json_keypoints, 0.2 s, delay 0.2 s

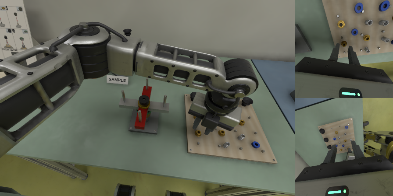R 330 -300 1052, 0 0 -100, -100 0 0, 47. L 328 -137 854, 0 0 -100, -38 -93 0, 27. Base. Camera 115 9 1244, 62 7 -78, 12 -99 0
{"right": {"points": [329.6, -299.6, 1172.3, 363.1, -299.8, 1052.3, 296.0, -299.8, 1052.3]}, "left": {"points": [328.1, -137.3, 973.9, 319.1, -158.9, 853.9, 336.9, -115.3, 853.9]}, "base": [0.0, 0.0, 0.000]}

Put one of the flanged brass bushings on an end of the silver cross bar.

{"right": {"points": [329.6, -299.6, 1172.3, 362.9, -299.8, 1052.3, 296.3, -299.8, 1052.3]}, "left": {"points": [327.9, -137.1, 949.5, 319.0, -158.8, 829.5, 336.8, -115.2, 829.5]}, "base": [-0.1, 0.0, 0.000]}
